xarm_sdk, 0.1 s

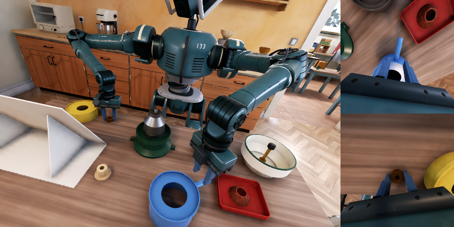R 285 -307 14, 0 -1 -100, 26 -97 1, 35. L 565 129 114, 0 -1 -100, 77 64 0, 34. Base. Camera 852 41 481, -84 -8 -54, -17 98 13
right.set_servo_cartesian([285.4, -306.6, 13.8, 179.7, 0.0, 15.0])
right.set_gripper_position(268)
left.set_servo_cartesian([564.6, 129.0, 114.4, -179.8, 0.2, 129.9])
left.set_gripper_position(263)
base.move(0.0, 0.0, 0.0)

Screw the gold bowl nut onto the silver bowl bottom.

right.set_servo_cartesian([285.4, -306.6, 13.9, 179.7, 0.0, 15.0])
right.set_gripper_position(0)
base.move(-0.1, 0.1, 0.0)
